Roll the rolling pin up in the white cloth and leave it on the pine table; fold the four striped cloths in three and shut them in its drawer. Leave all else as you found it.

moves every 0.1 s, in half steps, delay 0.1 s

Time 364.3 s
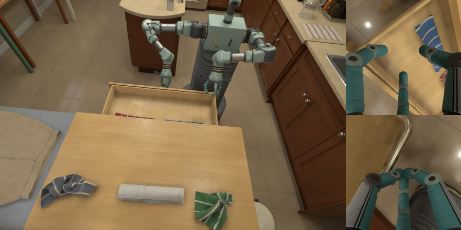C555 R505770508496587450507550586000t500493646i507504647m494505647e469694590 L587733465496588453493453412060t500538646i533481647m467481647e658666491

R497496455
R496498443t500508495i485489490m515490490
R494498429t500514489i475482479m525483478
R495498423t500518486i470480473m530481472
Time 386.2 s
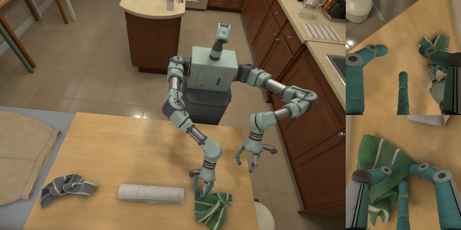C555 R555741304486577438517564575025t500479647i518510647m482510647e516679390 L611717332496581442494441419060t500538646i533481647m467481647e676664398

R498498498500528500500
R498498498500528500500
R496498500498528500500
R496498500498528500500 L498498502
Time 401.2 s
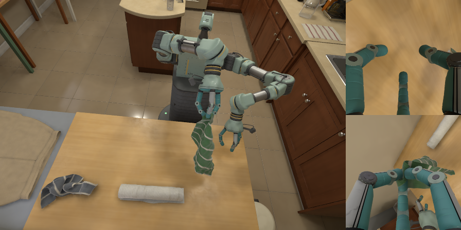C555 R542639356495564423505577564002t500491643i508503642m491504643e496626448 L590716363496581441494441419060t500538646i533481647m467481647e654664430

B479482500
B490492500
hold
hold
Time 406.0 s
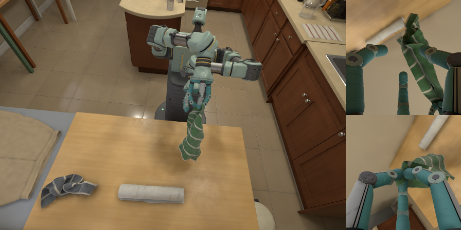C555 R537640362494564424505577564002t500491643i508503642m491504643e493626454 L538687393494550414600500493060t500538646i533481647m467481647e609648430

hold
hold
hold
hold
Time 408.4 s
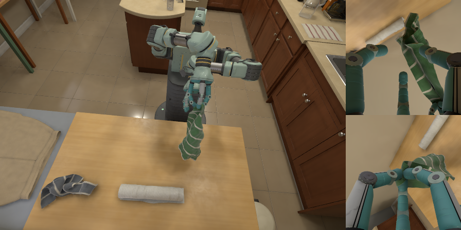C555 R537640362494564424505577564002t500491643i508503642m491504643e493626454 L538686393494550414600500493060t500538646i533481647m467481647e609648430

hold
hold
hold
hold
hold
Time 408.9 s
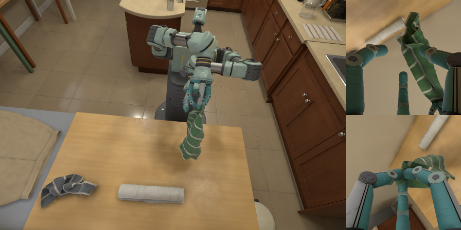C555 R537640362494564424505577564002t500491643i508503642m491504643e493626454 L538686393494550414600500493060t500538646i533481647m467481647e609648430

hold
hold
hold
hold
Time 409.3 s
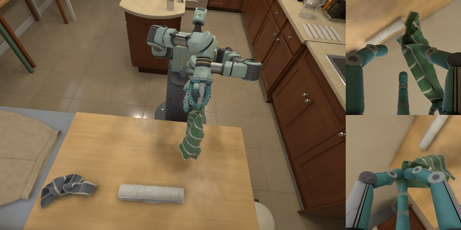C555 R537640362494564424505577564002t500491643i508503642m491504643e493626454 L538686393494550414600500493060t500538646i533481647m467481647e609648430

L510496501500508500500t500499500i498502499m502501499
L522492500500516500500t500495500i495503499m505503500
L538486498502528498500
L551482496502538498500t500495500i496502500
L557480494502544498500t500498500i499500500m501501500
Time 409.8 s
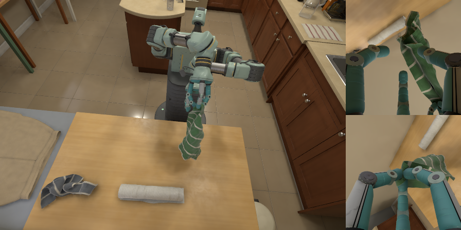C555 R537640362494564424505577564002t500491643i508503642m491504643e493626454 L541686393486551415599500484051t500534646i529483646m471483647e620651430

L557480492502546498500t500494498i492505497m509505497
L551478492502548498500t500498500i498501500m502501500
L546478489502548498500t500493498i492505497m509505497
L538480488502548498500t500501501i502499501m498499501
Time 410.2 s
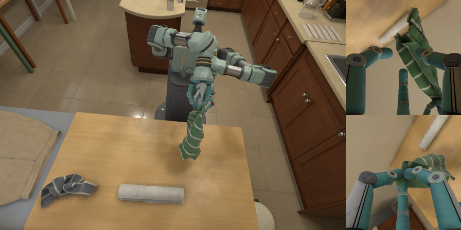C555 R537640362494564424505577564002t500491643i508503642m491504643e493626454 L548683392469552421593499463040t500529645i524486645m476486645e635659431

L530480487502548498500t500496499i494503499m507504498
L520480486502548498500t500500501i501499502m498499501e562546521
L514480483502548498500t500494499i493504498m507504498
L507480477502548498500t500500502i502499502m497498502
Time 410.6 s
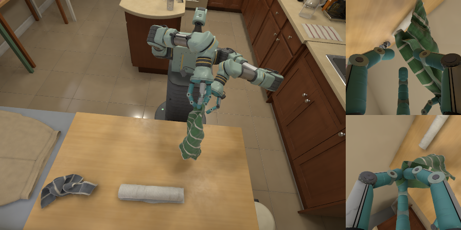C555 R537640362494564424505577564002t500491643i508503642m491504643e493626454 L553680390448554434578499438035t500526646i522487645m479488645e651669435

L504482468502548498500t500496499i494504498m506503498
L501482458502548498500t500503501i504498502m496498502
L500482448502548498500
L497482439502548498500
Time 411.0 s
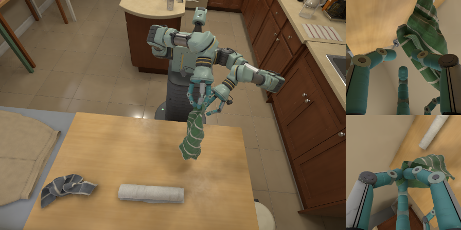C555 R537640362494564424505577564002t500491643i508503642m491504643e492626454 L554678386435556448562499422029t500524646i519489645m481489645e653673436

L495484437502548498500
L494486443502542498500
L495488455500534498500
L495490471
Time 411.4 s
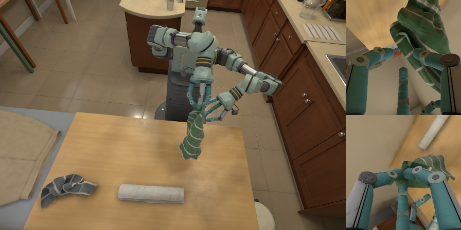C555 R537640362494564424505576564002t500491643i508503642m491504643e492626454 L554676375424558469538501408037t500527646i523487647m477487647e646674432

L497492488498510500500
hold
hold
hold
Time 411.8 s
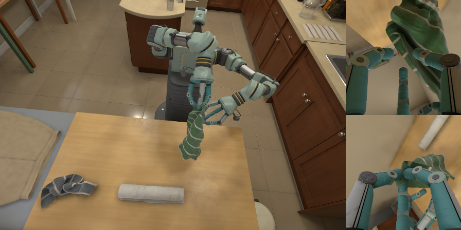C555 R537640362494564424505577564002t500491643i508503642m491504643e492626454 L553675373423558474532500405037t500527646i523487647m477487647e645674431

hold
hold
hold
L496500504
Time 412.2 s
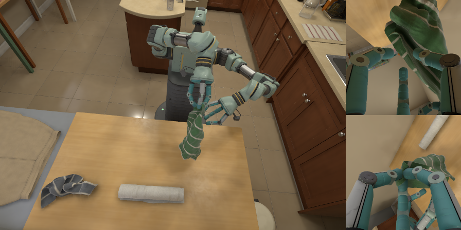C555 R537640362494564424505577564002t500491643i508503642m491504643e492626454 L553675373423557474532500405037t500527646i523487647m477487647e645674431

hold
hold
L498498502
hold
hold
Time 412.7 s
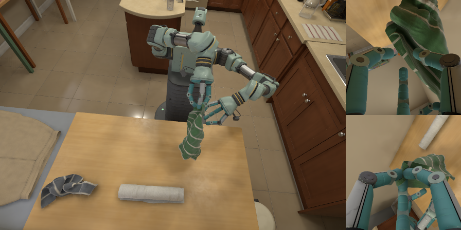C555 R537640362494564424505577564002t500491643i508503642m491504643e492626454 L553675373423557473532500405037t500527646i523487647m477487647e645674431

hold
L494500503
L488504501
L480510498
L474514495
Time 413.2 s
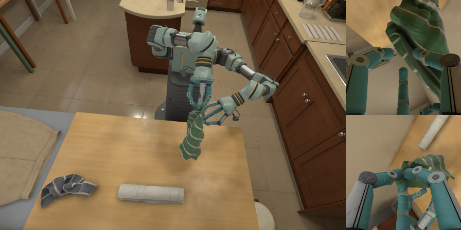C555 R537640362494564424505577564002t500491643i508503642m491504643e492626454 L552676372423557474532500405037t500527646i523487647m477487647e644674430

L470518495
L468518494
L468518494
L471518493
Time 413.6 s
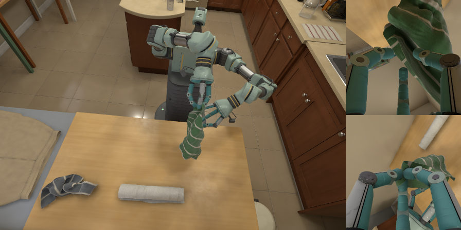C555 R537640362494564424505576564002t500491643i508503642m491504643e492626454 L548679371423558474532500405037t500527646i523487647m477487647e642676429

L471518493
L471520493
L474516495
L478512496
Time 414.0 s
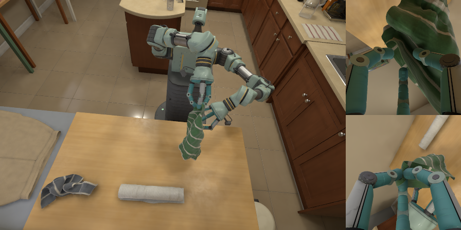C555 R537640362494564424505577564002t500491643i508503642m491504643e492626454 L544682369423558474532500405037t500527646i523487647m477487647e638677427

hold
hold
L496498504
hold
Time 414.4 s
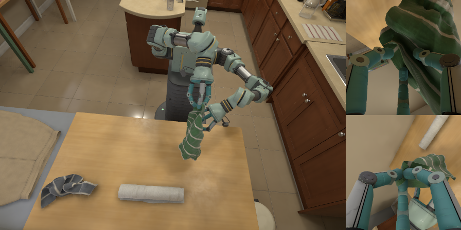C555 R537640362494564424505577564002t500491643i508503642m491504643e492626454 L542684369423558473532500405037t500527646i523487647m477487647e637678426

hold
Lt500498500i498501500m502501500
Lt500494498i492504497m508504497
Lt500487495i483510492m517510492
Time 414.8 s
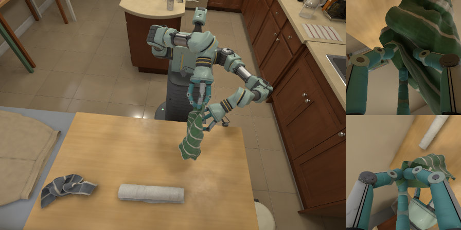C555 R537640362494564424505577564002t500491643i508503642m491504643e492626454 L542684369423557473532500405033t500525646i521488646m479488646e637678426

Lt500482493i478513488m522513488
Lt500502501i502499501m498499501
L500498502t500501501i500500502m500500502
Lt500508505i510494507m490494507
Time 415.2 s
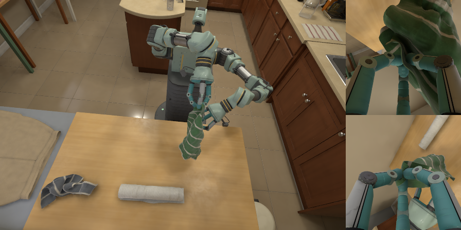C555 R537640362494564424505577564002t500491643i508503642m491504643e492626454 L542684369423557473532500405009t500516643i510495641m491495641e637678426

Lt500499501i499500501m501500501
Lt500503502i504497503m495497503
L498496502t500497499i496502499m504502499
Lt500490495i488507493m513507493
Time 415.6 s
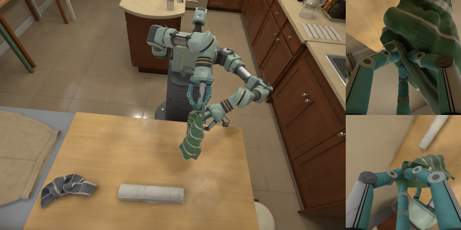C555 R537640362494564424505577564002t500491643i508503642m491504643e492626454 L542684369423557473532500405017t500519646i514492645m486492645e637678426

L498496502t500497501i500500501m500500501
Lt500496499i495503498m505503498
Lt500491496i488507493m511507493
Lt500486492i482510488m518510488
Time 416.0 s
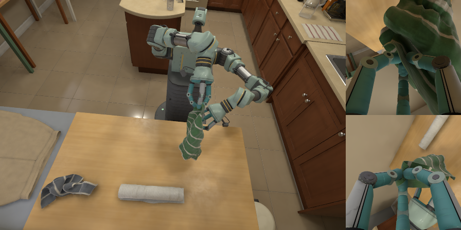C555 R537640362494564424505577564002t500491643i508503642m491504643e492626454 L542684368423557474532500405005t500513644i508495643m492495643e636678426

L500498502t500506503i506497504m493496504
Lt500498500i498501500m503502499
Lt500489495i487508492m514508491
Lt500479488i476514481m524514481
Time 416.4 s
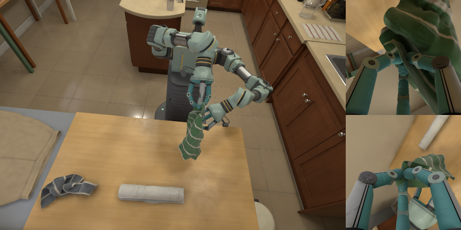C555 R537640362494564424505577564002t500491643i508503642m491504643e492626454 L542684368423557473532500405002t500512644i506496643m493496643e636678426

Lm523514481
Lt500481488i478513481
L498498502m523514481
hold
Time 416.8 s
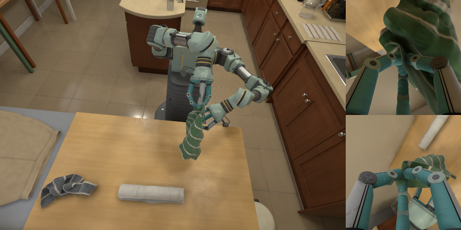C555 R537640362494564424505577564002t500491643i508503642m491504643e492626454 L542684368423557473532500405000t500510644i505497643m494496643e637678426

hold
hold
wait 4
R492498503 L504496502498502496500
R486498502502500500500 L510494501495502489500
